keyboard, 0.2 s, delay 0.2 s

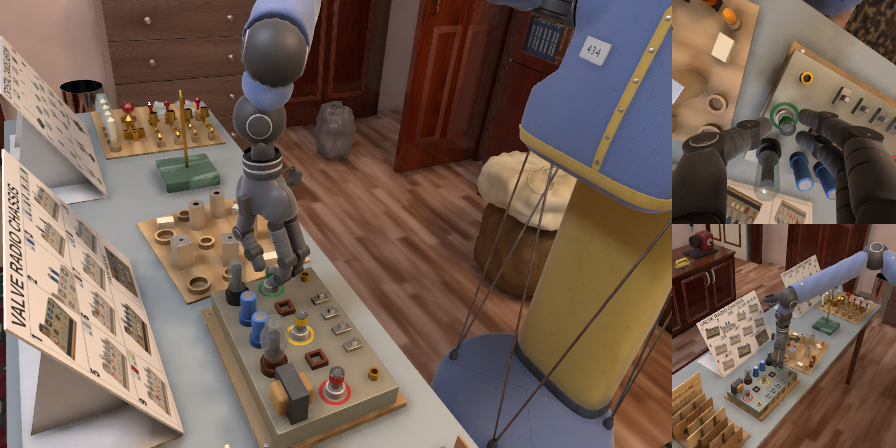R -69 556 695, 7 100 -5, 77 -8 -63, 29, tips 0 -26 176, 15 26 177, -15 26 177. Base. Camera 651, 4 55 83, 100 -8 0

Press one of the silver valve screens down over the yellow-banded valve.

> r6 w1 z6
